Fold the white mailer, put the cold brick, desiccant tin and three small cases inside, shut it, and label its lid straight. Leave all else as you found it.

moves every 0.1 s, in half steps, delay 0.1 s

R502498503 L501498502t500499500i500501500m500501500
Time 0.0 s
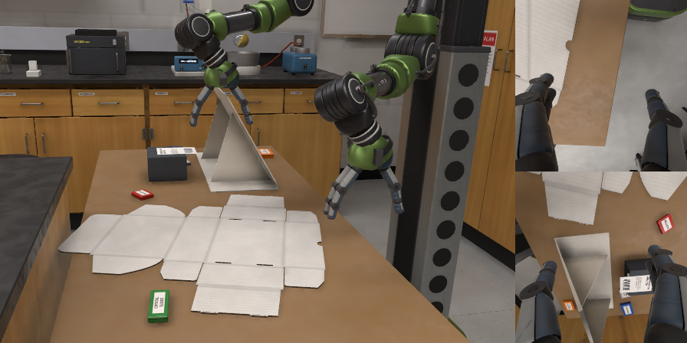C516 R478562581500600500402500479126t500425645i512574647m488574647e524483632 L557588491500600500598500521126t500575645i512426647m488426647e591516556

R508498489501508506500 L487496501502504503500t500491500i500509500m500509500
R515496469504520516500 L464492502502512508500t500488500i500512500m500512500
R525500447505534529500 L429486503503522514500t500489500i500511500m500511500
R534506433505548541500 L396480507507534521500t500489500i500511500m500511500
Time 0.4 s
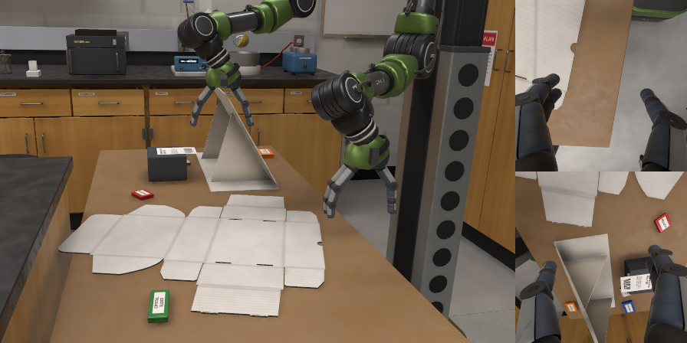C516 R479562578495600502401495485126t500425645i512574647m488574647e525484631 L554587491498600501598502518113t500566646i512436647m488436647e590516555

R539516430501558552500 L373472514509540525500t500489500i500511500m500511500
R540524436497562557500 L364466519511544528500t500489500i500511500m500511500
R538528449489560559500 L360464528511546528500t500489500i500511500m500511500
R535526460483558560500 L361462534511546528500t500494500i500503500m500503500
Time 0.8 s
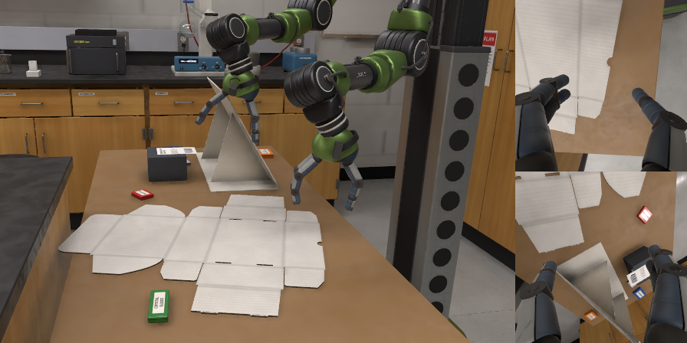C516 R484565567469595509407468516126t500425645i512574647m488574647e537492631 L533583493485599508599515496088t500553646i512448647m488448647e584514552

R532524471475556562500 L363458542510546526500t500492500i500506500m500506500
R530518476468552561500 L366454547510546526500t500497500i500503500m500503500
R533510481460550559500 L370452554510546526500t500496500i500504500m500504500
R536502487451546555500 L373450559510546526500t500495500i500504500m500504500
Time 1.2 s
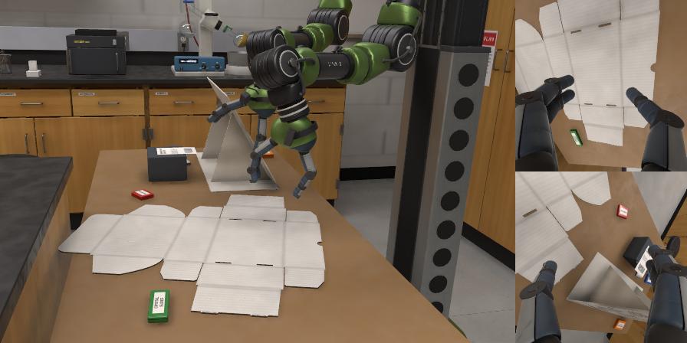C516 R488569561442581512432444548126t500425645i512574647m488574647e552502636 L510577500475595520591530472074t500546646i512454647m488454647e576511549

R541494491442544548500 L376448565509546525500t500484498i500512499m500512499
R545486495436540541500 L379446570509546525500t500496500i500503500m500503500
R551482501430540530500 L383444577509546525500t500504500i500499500m500499500
R555482508426540519500 L386442582509546525500
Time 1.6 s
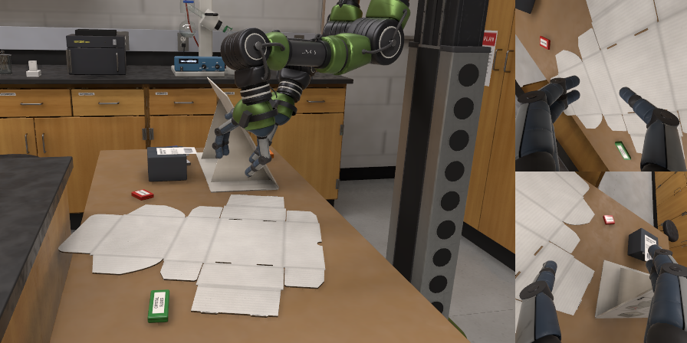C516 R494567559425566506464451579126t500425645i512574647m488574647e564510646 L489568511469589532576544452058t500536645i512461647m488461647e567508548

R554484527428542510500 L392442585509546525500
R553488550431544504500 L398440589508544523500
R542490568446540505500 L413444583507540521500
R528490571465532511500 L432454570505532518500
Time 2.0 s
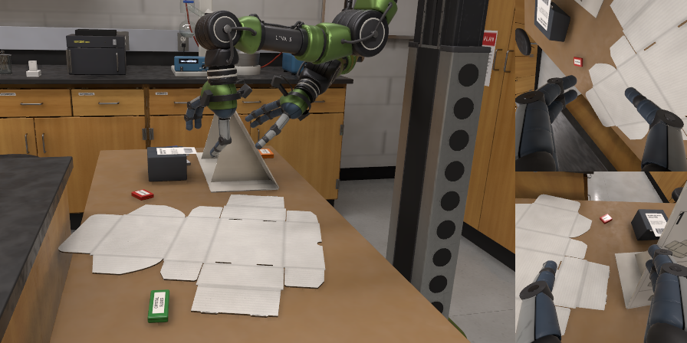C516 R502565564422563500488485598126t500425645i512574647m488574647e572516660 L471559524468583545555555437069t500544646i512457647m488457647e558503549

R512490558481522511500 L457468549504522511500
R506494536
R503496517497506504500 L492492511502504503500
R501498506
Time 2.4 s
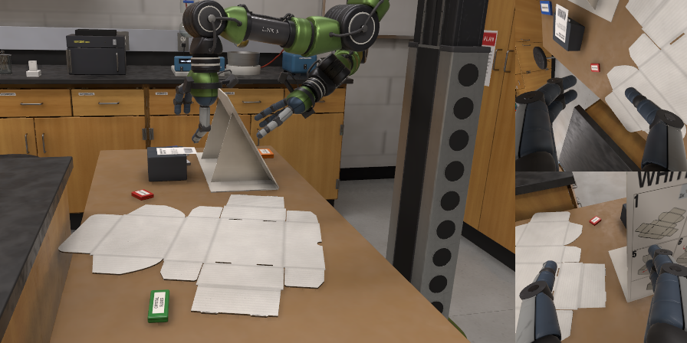C516 R505564572419559502500497600126t500425645i512574647m488574647e576517670 L463554532468580550543559432069t500544646i512457647m488457647e553501550

hold
hold
hold
hold
R502500503 L502496503
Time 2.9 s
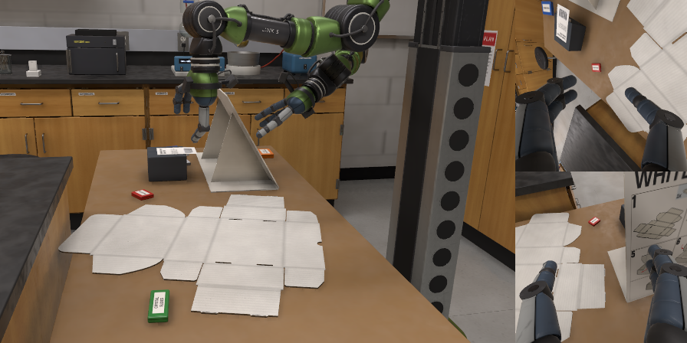C516 R505564572419559503501497600126t500425645i512574647m488574647e576517670 L463554532468580551543560432069t500544646i512457647m488457647e553501551

R503500505 L504496503
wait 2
L502496503
hold
L502498503
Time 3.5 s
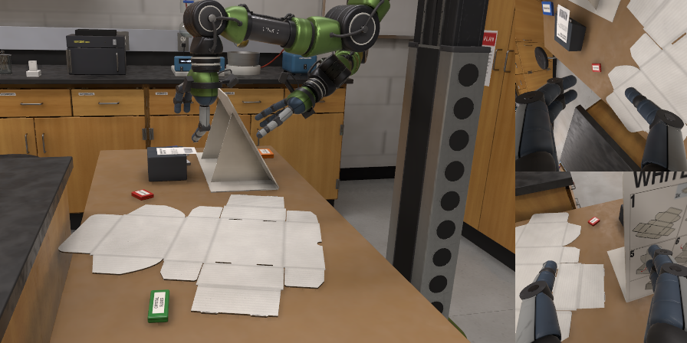C516 R505564573419559503501497600126t500425645i512574647m488574647e576518671 L463554532468580551543560432069t500544646i512457647m488457647e553501551

hold
B500504500
B499510499
B498517498
B497524497
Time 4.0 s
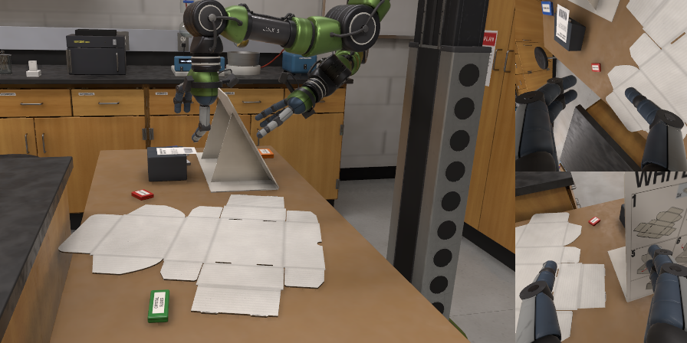C516 R505564572419559503501497600126t500425645i512574647m488574647e577518669 L464554531468580551543560432069t500544646i512457647m488457647e554501549

B497531497
B496537496
B496542495
B495547495
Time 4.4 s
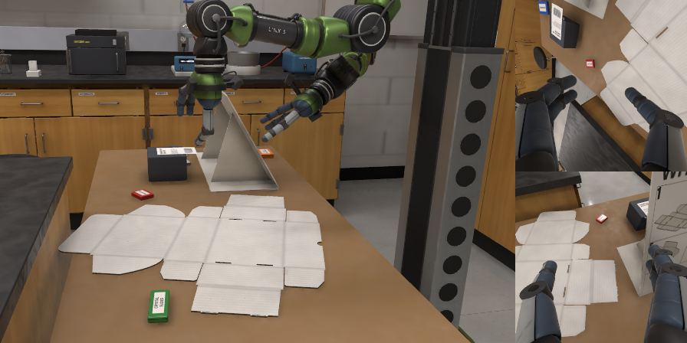C516 R509564560419559503502497600126t500425645i512574647m488574647e582518657 L467554520469580551542560432069t500544646i512457647m488457647e557501537

B495551495
B494555494
B494558494
B494561493
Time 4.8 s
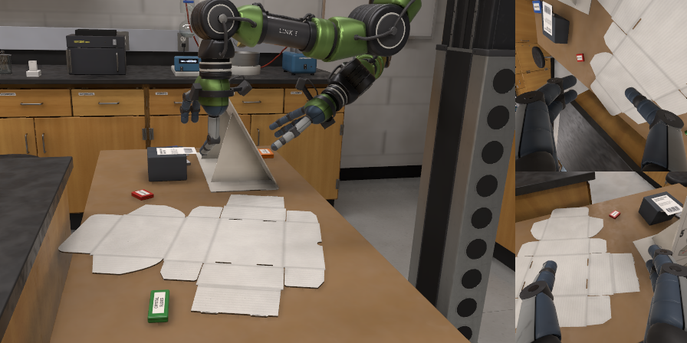C516 R514564541419559505504497600126t500425645i512574647m488574647e589518636 L472554501469580552541560431069t500544646i512457647m488457647e562501517

B494563493
B494564493
B494564493
B493563493
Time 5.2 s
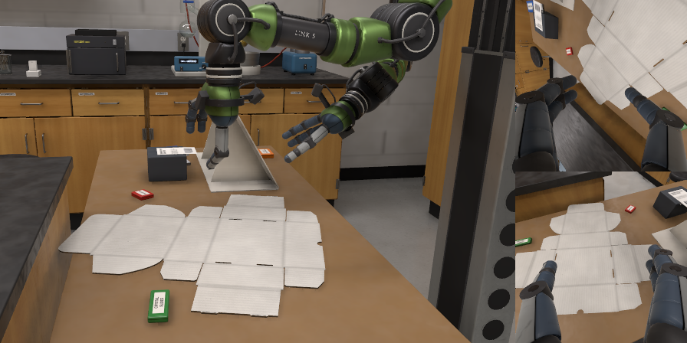C516 R521564516419559507506497600126t500425645i512574647m488574647e597518610 L478554478470580552539560430069t500544646i512457647m488457647e568501492

B493562494
B494560494
B494557494
B494554494
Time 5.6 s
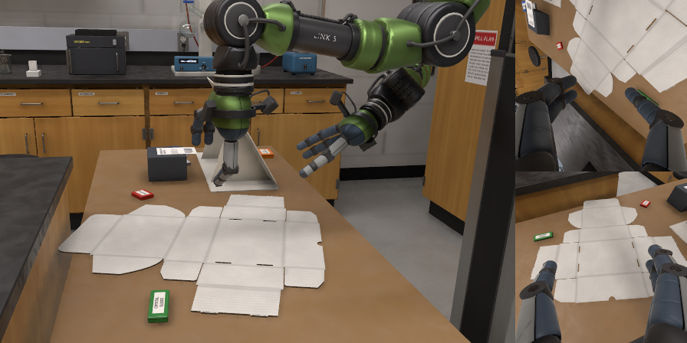C516 R527564492420559508508497600126t500425645i512574647m488574647e605518584 L483554454471580553538560430069t500544646i512457647m488457647e574501466

R500498504 B495550494
B496545495
B496540496
B496534496
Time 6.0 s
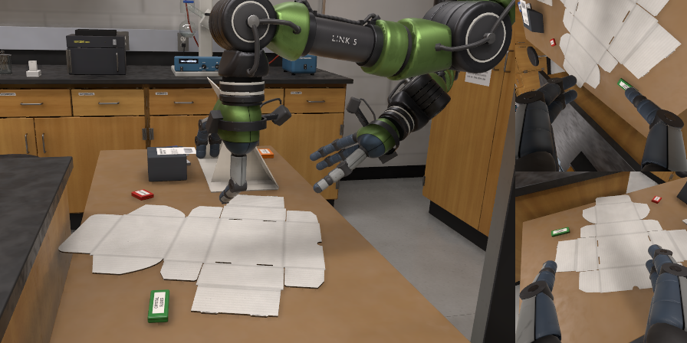C516 R531564472420559510510497599126t500425645i512574647m488574647e611518563 L487554435472580553537560429069t500544646i512457647m488457647e578501446

B497528497
B498522498
B499516498
B499508499
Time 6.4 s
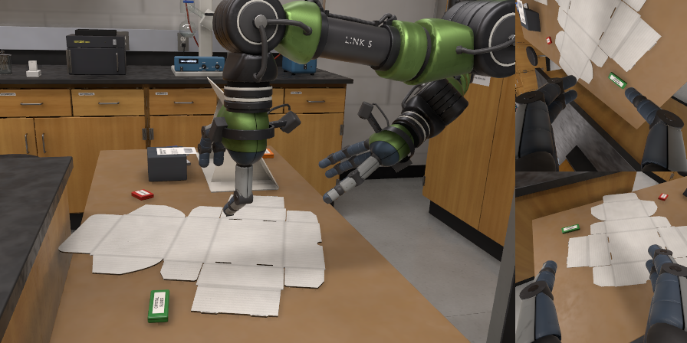C516 R534564460420559510511497599126t500425645i512574647m488574647e615518551 L489554424473580554536560429070t500544646i512457647m488457647e580501434

hold
R500498504500500500500
hold
hold
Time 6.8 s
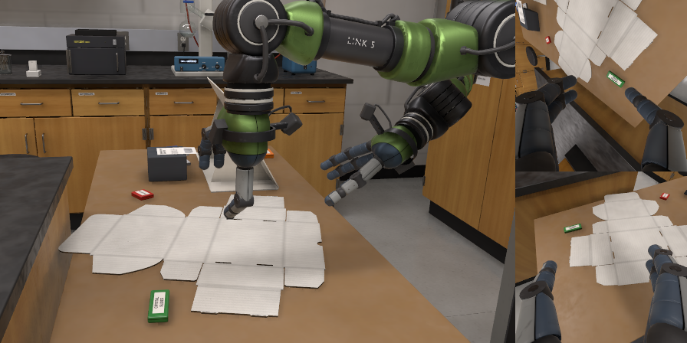C516 R534564459420559511511497599126t500425645i512574647m488574647e615518549 L489554422473580554536560429070t500544646i512457647m488457647e580501432

hold
hold
hold
hold
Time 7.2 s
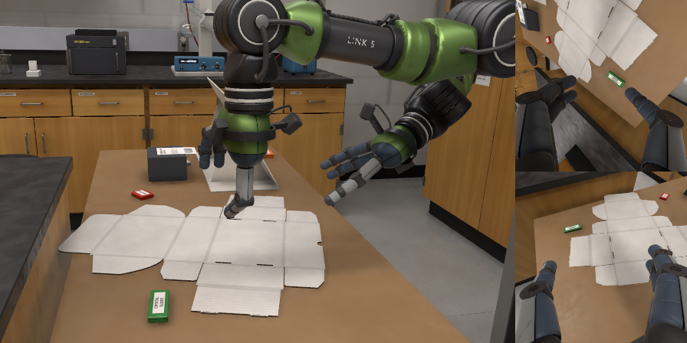C516 R534564459420559511511496599126t500425645i512574647m488574647e615517549 L489554422473580554536560429070t500544646i512457647m488457647e580501432

hold
L502498503
R501506502e499506498 L503504501e497504499
R503518501e499518498 L503516501e497516499
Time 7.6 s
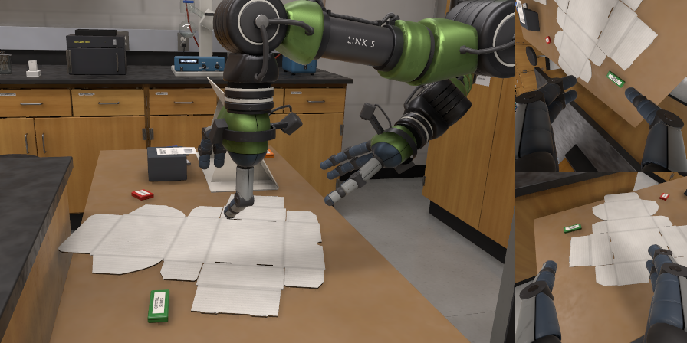C516 R534564459420559511511496599126t500425645i512574647m488574647e615517549 L489554422473580554536560429070t500544646i512457647m488457647e580501432

R503534501e499534498 L503532501e497532499
R501548502e499546498 L501548502e497544499
R501562502e498552497 L502562503e497552499
R501560502e499554498 L502562503e497554499
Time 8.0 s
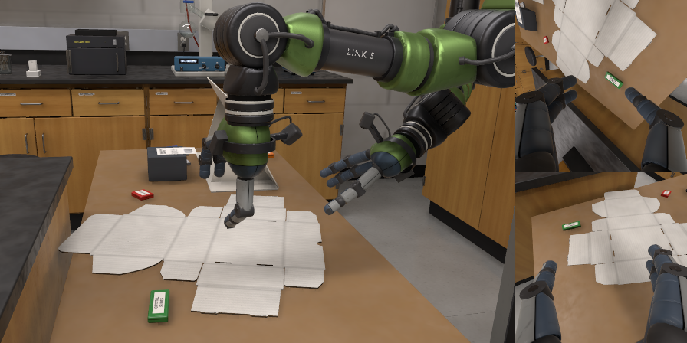C516 R534569459420559511511496599126t500425645i512574647m488574647e615522549 L489559422473580554536560429070t500544646i512457647m488457647e581505432

R501560502e499554498 L502560503e497554499
R503556501e499554498 L501556502e497552499
R503554501e499554498 L501554502e497552499
R503552501e500554500 L501550502e497552499
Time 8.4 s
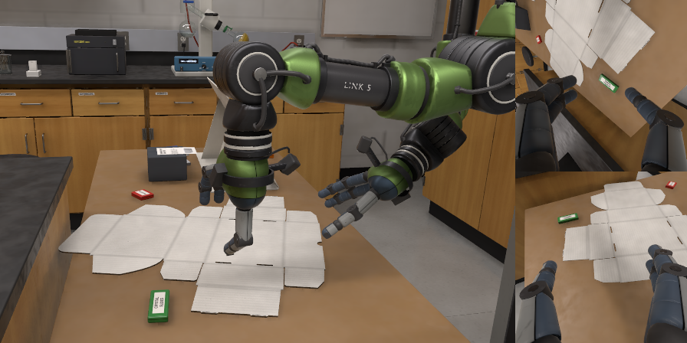C516 R534579459420559511511496599126t500425645i512574647m488574647e615531548 L489569422473580554536560429070t500544646i512457647m488457647e580514432

R501550502e500554500 L503548501e497554499
R502550503e500554500 L503548501e497554499
R502552503e500554500 L504552503e497554499
R502552503e500554500 L502552503e497552499
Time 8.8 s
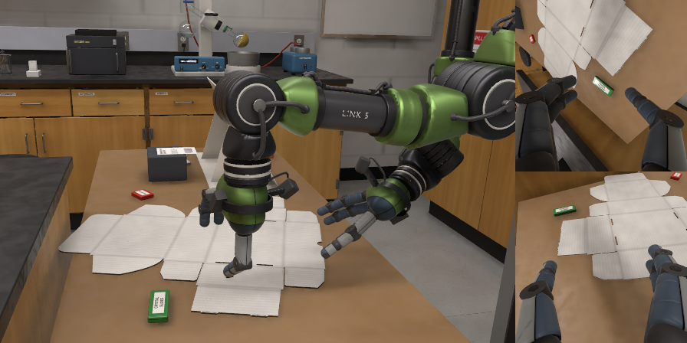C516 R534588459420559511511496599126t500425645i512574647m488574647e615540548 L489578422473580554536560429070t500544646i512457647m488457647e580523432

R501548502e500554500 L502548503e497552499
R501538502e500552500 L501538502e497550499
R501522502e500536500 Le497534499
hold
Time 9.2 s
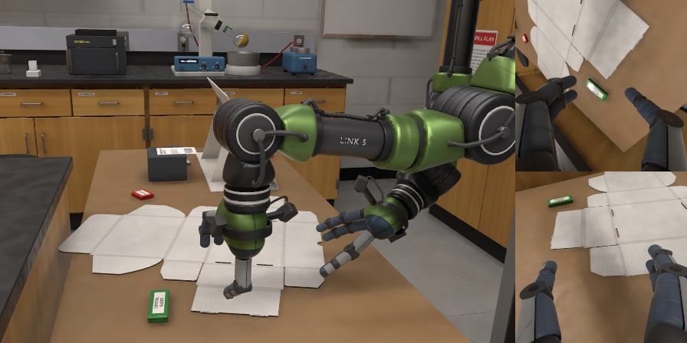C516 R534596459420559511511496599126t500425645i512574647m488574647e615549549 L489586422473580554536560429070t500544646i512457647m488457647e581532432

hold
hold
R488506520502500499500
R473512538504498495500
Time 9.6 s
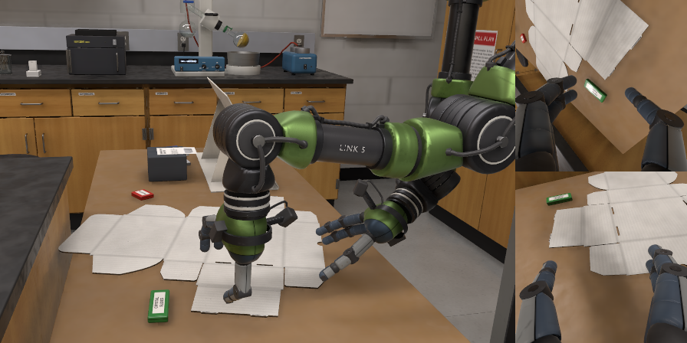C516 R534597459420559511511496599126t500425645i512574647m488574647e615551549 L489587422473580554536560429070t500544646i512457647m488457647e580534432

R451520568506498494500
R436522591508496493500
R428520609
R428514618503498496500
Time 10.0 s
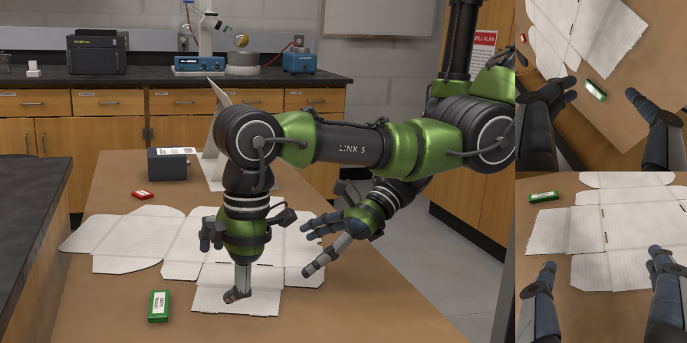C516 R526600470422561512509492599126t500425645i512574647m488574647e616551553 L489587422473580554536560429070t500544646i512457647m488457647e580534432

R431506623498500501500
R435498626496502505500
R441494620493504508500
R450494608494506510500
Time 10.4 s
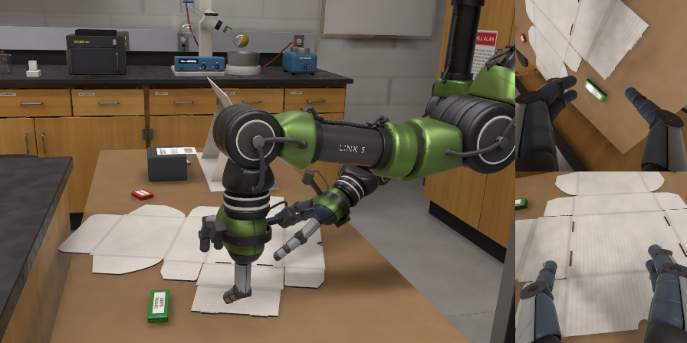C516 R514602490422562511509493599126t500425645i512574647m488574647e620551559 L489587422473580554536560429070t500544646i512457647m488457647e580534432

R467512576
R485532543
R496538518
R499532507
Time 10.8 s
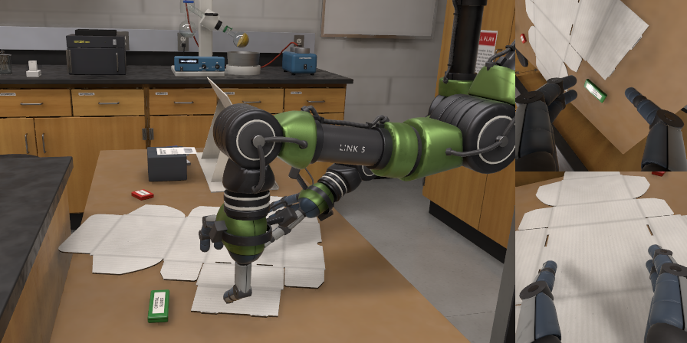C516 R509604501420559511511496599126t500425645i512574647m488574647e624551562 L489587422473580554536560429070t500544646i512457647m488457647e580534432

R501526502
R503522501
R503516501
R505514502
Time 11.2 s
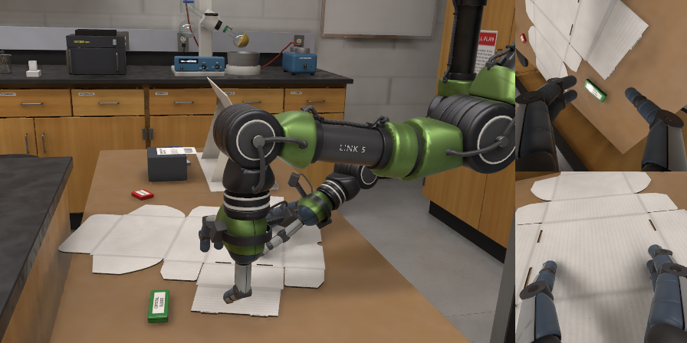C516 R508608501419558512511495599126t500425645i512574647m488575646e623551561 L490587422473580554536560429070t500544646i512457647m488457647e580534432

R521512504
R538512506496498497500
R557512507496498497500m500498501
R567512506496498497500
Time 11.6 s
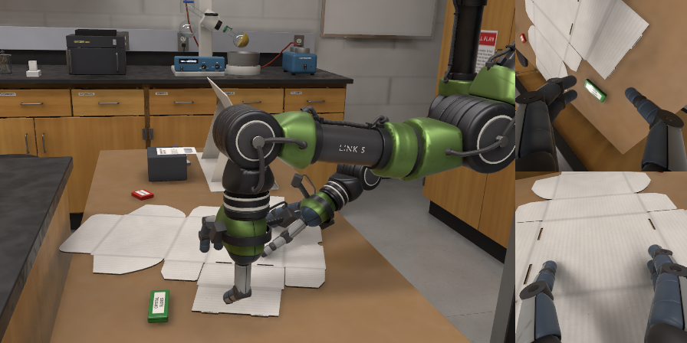C516 R511608502419558512511495599126t500425645i512574647m488576646e624551562 L489587422473580554536560429070t500544646i512457647m488457647e580534432

R571512504496496497500
R572512501496496497500m500496502
R571512500496494497500
R570512498496494497500m500495502
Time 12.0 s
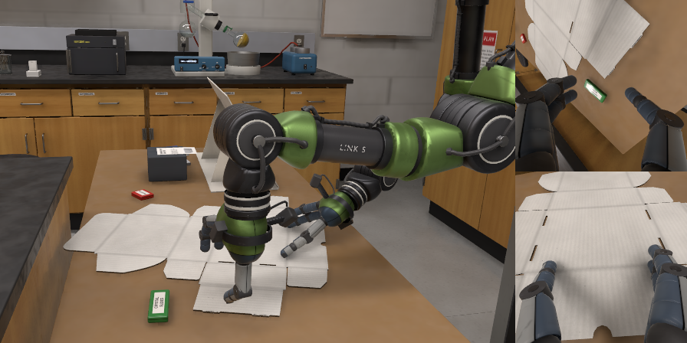C516 R521608502419558509508495600126t500424645i512574647m488576646e630550567 L490587422473580554536560429070t500544646i512457647m488457647e580534432

R571510495496494497500
R572510494496494497500
R570510491496494497500m500494502
R569510489496492497500t500501500
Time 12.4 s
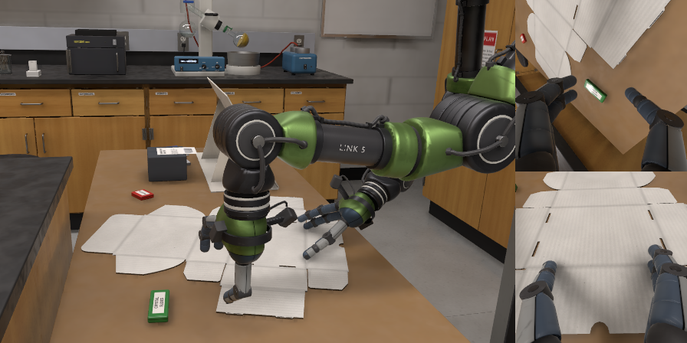C516 R531608500419558506504495600126t500425645i512574647m488576646e634549574 L489587422473580554536560429070t500544646i512457647m488457647e580534432

R566510484496492497500m500493502
R564510483496490497500
R559510479496490497500m500492503
R553510480496490497500m500491503
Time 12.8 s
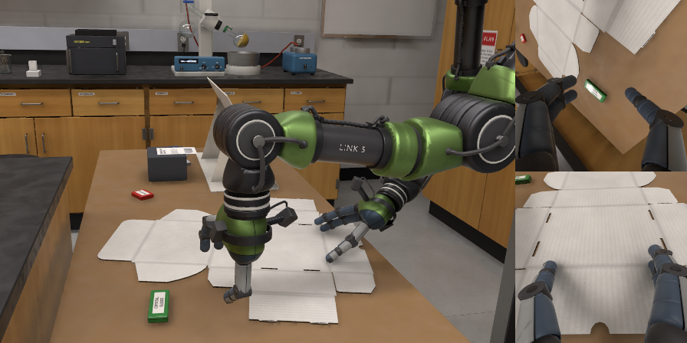C516 R541608497418558501498495600126t500425645i512574647m488577645e635548579 L489587423473580554536560429070t500544646i512457647m488457647e580534432

R537510484t500500501
Rm500490504
Rm500489504
hold
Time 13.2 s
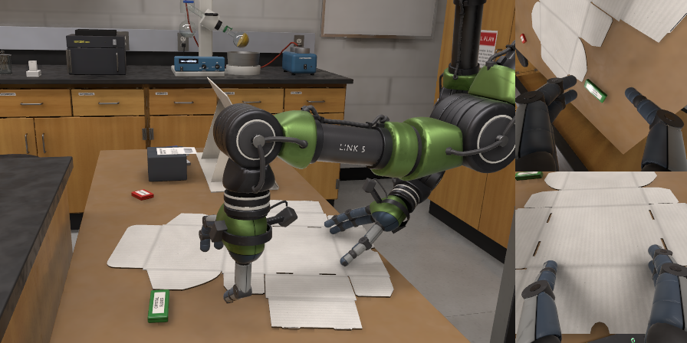C516 R546608495418558498494495600126t500426646i512574647m488577645e634547582 L489587423473580554536560429070t500544646i512457647m488457647e580534432

Rm500488505
Rt500499499
R505500502m500487505
R505482502m500486505
R489472501499504498500t500499499
R462470498497510499500
